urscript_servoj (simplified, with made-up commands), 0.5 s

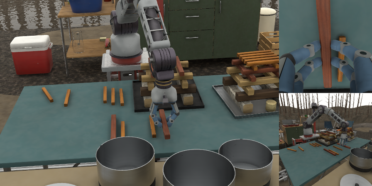R joints -11 52 73 0 55 101, 978 131 58, 0 0 -100, -1 -100 0, 15, tips 18 -15 146, 18 16 146, -18 17 146, -18 -14 146. Torso joints 357. Base. Camera 2272 8 820, -90 2 -44, 5 100 -4
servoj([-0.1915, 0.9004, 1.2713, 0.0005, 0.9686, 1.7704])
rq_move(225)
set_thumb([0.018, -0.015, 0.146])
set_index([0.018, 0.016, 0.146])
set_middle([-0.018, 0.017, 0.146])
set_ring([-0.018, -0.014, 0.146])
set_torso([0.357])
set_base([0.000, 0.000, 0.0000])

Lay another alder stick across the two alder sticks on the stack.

servoj([-0.2185, 0.6769, 1.4622, -0.0004, 1.0012, 1.4283])
rq_move(254)
set_thumb([0.018, -0.003, 0.141])
set_index([0.018, -0.002, 0.139])
set_middle([-0.018, 0.000, 0.139])
set_ring([-0.018, 0.004, 0.138])
set_base([0.000, 0.000, 0.0001])
